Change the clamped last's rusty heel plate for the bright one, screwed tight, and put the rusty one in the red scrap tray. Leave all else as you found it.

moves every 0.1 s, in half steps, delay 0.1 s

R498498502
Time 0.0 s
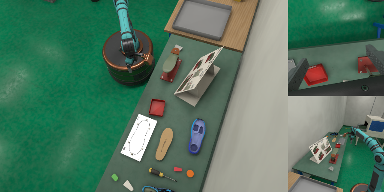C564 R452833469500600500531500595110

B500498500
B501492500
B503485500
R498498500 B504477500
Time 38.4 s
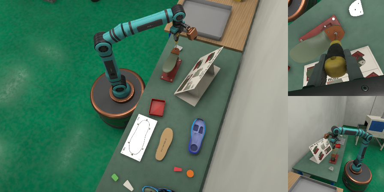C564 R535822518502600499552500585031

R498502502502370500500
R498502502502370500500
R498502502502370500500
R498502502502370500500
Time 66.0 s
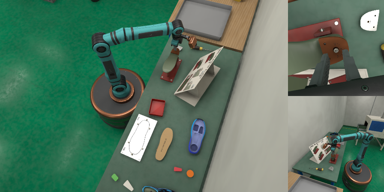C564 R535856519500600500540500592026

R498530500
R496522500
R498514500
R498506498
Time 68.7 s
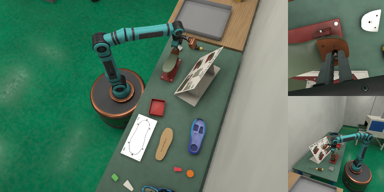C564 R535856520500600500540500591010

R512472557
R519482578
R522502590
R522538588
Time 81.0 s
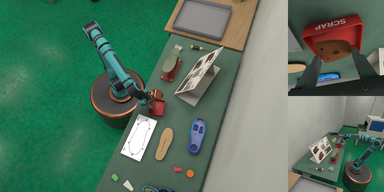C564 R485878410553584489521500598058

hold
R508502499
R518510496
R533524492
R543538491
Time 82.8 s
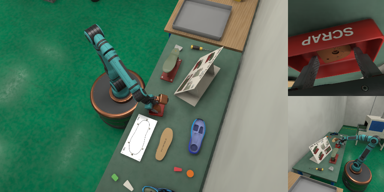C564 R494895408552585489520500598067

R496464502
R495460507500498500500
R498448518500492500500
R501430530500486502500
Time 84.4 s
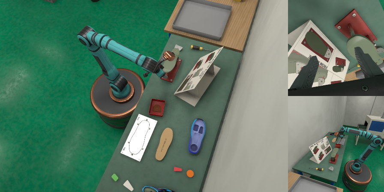C564 R508838458532591527434501575070

R543482638489422511500
R545492640487420509500
R546498642487420507500
R546500642485420506500
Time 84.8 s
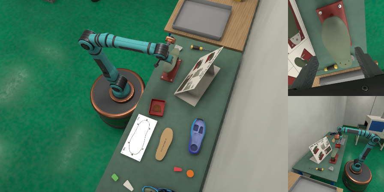C564 R516836482512595529407501536070

R548500642482420504500
R549500639482418502503
R549500639482418500500
R551500639484418498500
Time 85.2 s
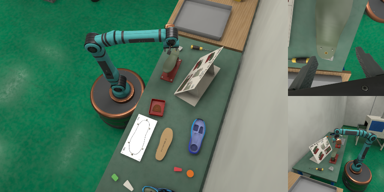C564 R525836507498598519401501487073

R553500639483420496500
R553502637485420494500
R550510629487424491500
R547524618489430489500
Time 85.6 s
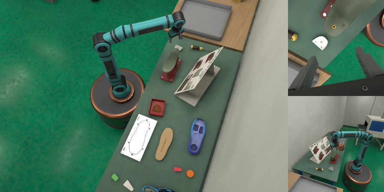C564 R534836531495600507418500442073

R539546598491444491500
R531572577493456493500
R520600550497470494500
R511624529500482496500
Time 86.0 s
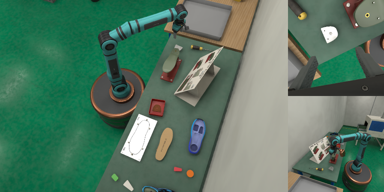C564 R541848546499600500439500421073

R506636515500490498500
R501638510500494498500
R501624506
R498604504
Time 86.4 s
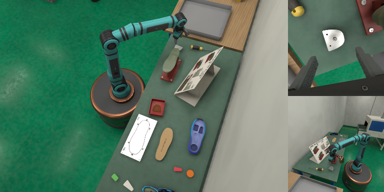C564 R542873548500600500443500418073

R500574504500498500500
R500550502
R498524502
hold
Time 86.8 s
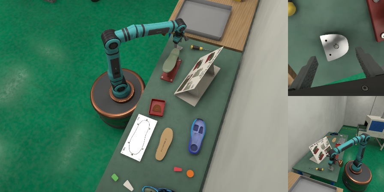C564 R542884549500600500444499417073

hold
R498496498
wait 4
R498496496
hold
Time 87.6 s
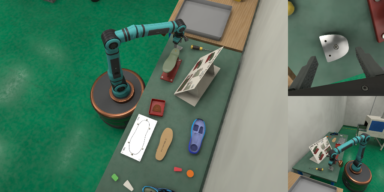C564 R542884549500600500444500417073

hold
hold
R498506500502500498500
R498516500
R498530500
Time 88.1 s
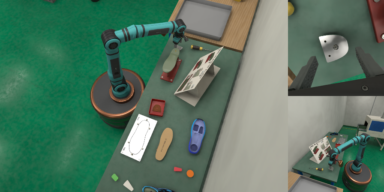C564 R542885549500600500444500417073

R500540498
R500542498
R500536498
R498522500
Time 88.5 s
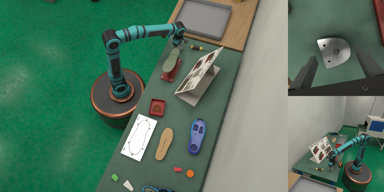C564 R542892549501600500444501417073

R498514500
hold
hold
hold
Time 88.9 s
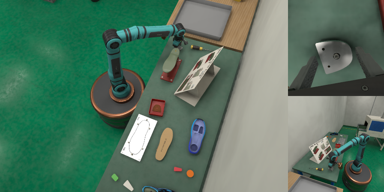C564 R542895549501600500444501417073

R498496498500498500460
R498496498500498500460
R498498498500500500460
R498498498500500500490
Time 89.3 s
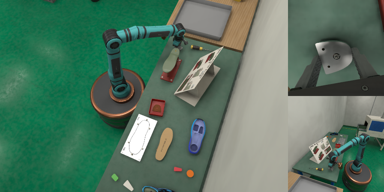C564 R542895549501600500445501417058

R498498498500500500490
R498498498500500500490
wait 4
R498492500
R498486500
R498478500
R498470498
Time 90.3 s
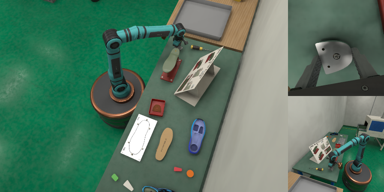C564 R542894549500600500445500417058

R496466496500504500500
R495460494500512500500
R495442489500528500500
R494418483500546500500
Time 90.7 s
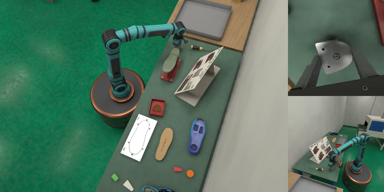C564 R542888548500600500441500419058

R491388473500568500500
R490368467500586500500
R488366463500600500500
R488378461500606500500
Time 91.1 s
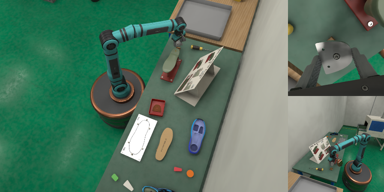C564 R541868544500600500412500452058

R487406459500610500500
R487434457500612500500
R485462457500614500500
R487480457500614498500
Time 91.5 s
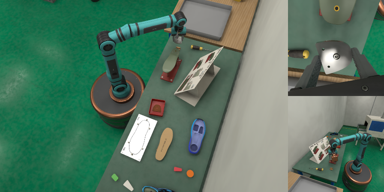C564 R539853537500600501402500518058

R487492457500614500500
R487498459500612500500
R487504459500612500500
R486508459498612500500
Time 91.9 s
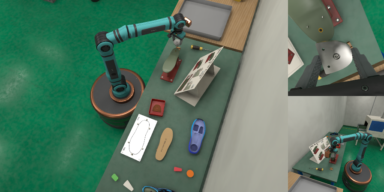C564 R537852529500600501437499578058

R486512459498614500500
R487514459498610500500
R490514463500600500500
R491512469500584500500
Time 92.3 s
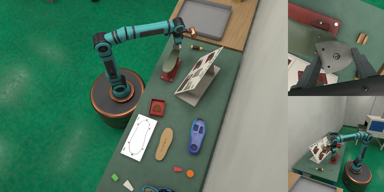C564 R535855522500600501502499600058

R491508477500562500500
R492504485498542500500
R495502492498522500500
hold
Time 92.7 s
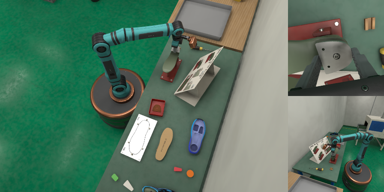C564 R534857519500600501538499592058

hold
hold
hold
R498502498
R498506498
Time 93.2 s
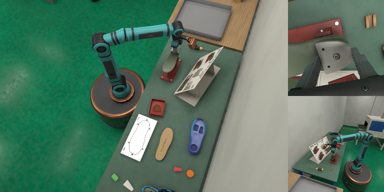C564 R534857518500600500540500592058

R498510498
R498510498500500498500
R498510500
R498508500
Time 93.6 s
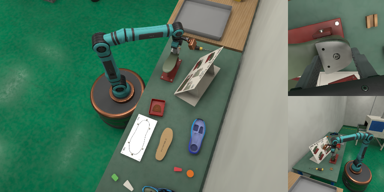C564 R535859518501600500540500592058

R498508500
R498508498
R498506498
R496504498
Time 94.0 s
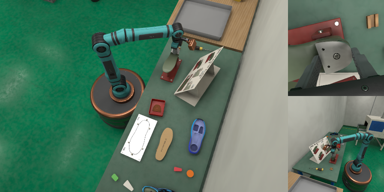C564 R535861518501600500540500592058

R498504500
R498502500
hold
hold
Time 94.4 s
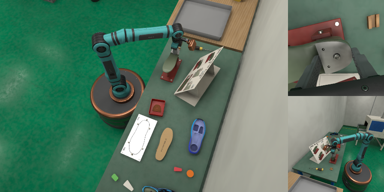C564 R534862518500600500540500592058

R498496498500500500514
R498496498500500500508
hold
hold
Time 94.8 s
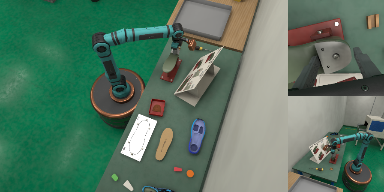C564 R535862519500600500540500592065

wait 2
R496488498
R496478498
R498472500
R504474504500500496497
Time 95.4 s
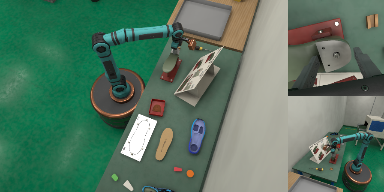C564 R534859518501600500540500592066

R516472516497498492497
R532464531492496485500
R552458551489494475500
R570460567486492467494
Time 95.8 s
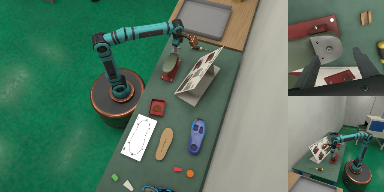C564 R540854523509600496538500592063

R583474579486490459500
R590494587483490458500
R588524585485490457500
R579550578488490461500
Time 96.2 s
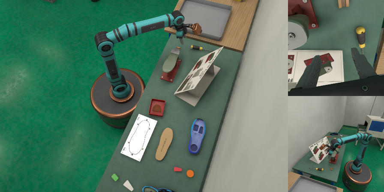C564 R555852538533594488533500594057

R567580565490492465500
R554594554493494471500
R543598544493494477500
R532586533496496482500
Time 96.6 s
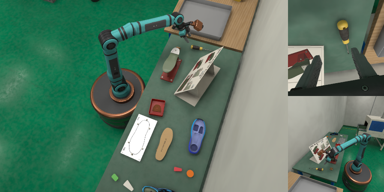C564 R566867549550585485529500596057

R520564522498496486500
R514544515499498490500
hold
hold
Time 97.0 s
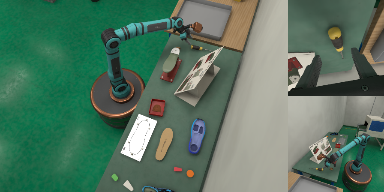C564 R570877552556582484528500596057

R498500500
hold
hold
hold
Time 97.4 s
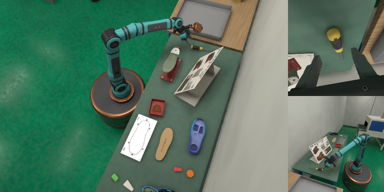C564 R570877552556582484528500596057

R502506496
R510518495
R519538492500498500500
R527554491500498500496
R531564489
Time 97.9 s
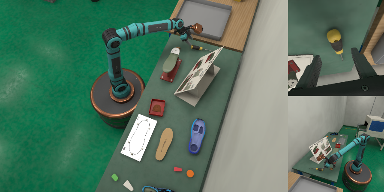C564 R572882552556582485527500596055

R531562491500498500496
R525554491
R521542492
R513528493
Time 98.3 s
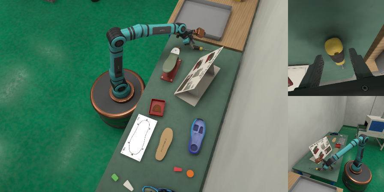C564 R578893550555582485526500597049

R510518495
hold
hold
hold
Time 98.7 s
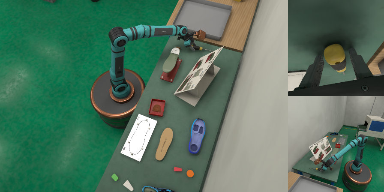C564 R580896549556582485526500597049

R498496500500500500495
hold
R498498500500500500495
hold
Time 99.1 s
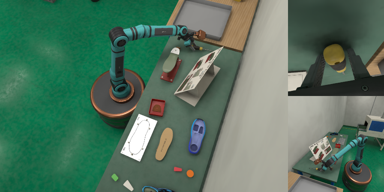C564 R580896549555582485526500597039

R498496498500500500495
R498496498
R498496498500500500495
hold
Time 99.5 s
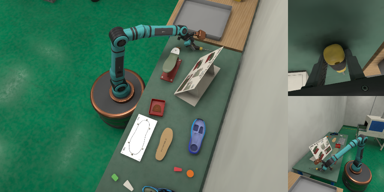C564 R580896549555582485526500597033

hold
hold
R498498498500500500495
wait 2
R495484494503496506500
R495470489504490514500
R495446472505478526500
R495430456506466534500
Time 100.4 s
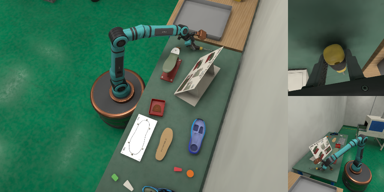C564 R579893548550586489520501598033

R500420442505454542500
R505418433503444546500
R508418429497436549500
R512420426493430549500
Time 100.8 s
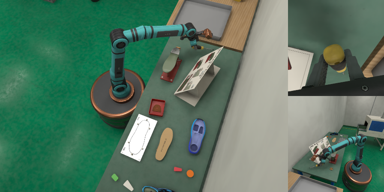C564 R580879536526597502488501599033

R521426435487426548500
R531436448483424544500
R545448467478420541500
R552456480474418535500
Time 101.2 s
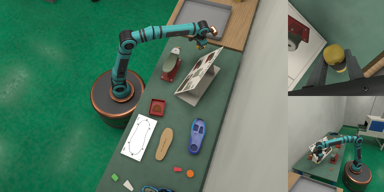C564 R585867527498600498444500583033

R561460485469416530500
R563460487467414526500
R567460489464414520500
R567460489462414516500
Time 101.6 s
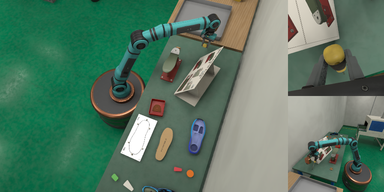C564 R597861525489596475410500543033

R558464496459412511500
R547468503458412505500
R526478517459410496500
R509484527463408492500
